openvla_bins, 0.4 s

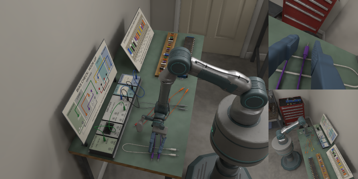R 96 338 1438, -25 92 -30, -97 -24 8, 32. Base. Camera 1328, -5 -68 -73

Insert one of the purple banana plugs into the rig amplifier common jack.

127 141 132 119 131 126 45 128 128 128
